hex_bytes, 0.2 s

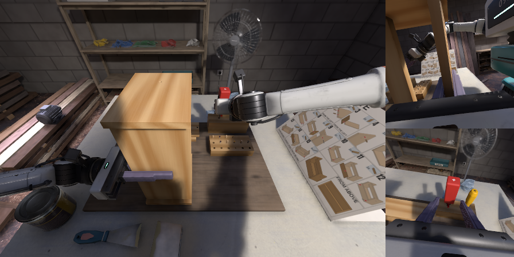R 132 339 498, -2 56 83, 100 0 2, 66. L -62 337 203, 100 -1 0, 0 0 -100, 15. Base. Head 0 43. Camera 528, 0 68 73, 100 0 0

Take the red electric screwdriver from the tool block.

7FA8058E17D88027F97B7800800800800800800FFF800800800800800
